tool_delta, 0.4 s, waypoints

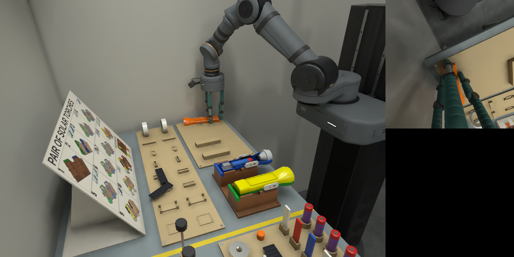R 65 503 1018, 1 100 0, 57 -1 -82, 45. Base. Camera 1324, -3 48 88, 100 6 0

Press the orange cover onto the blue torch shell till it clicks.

R500502493500500499492
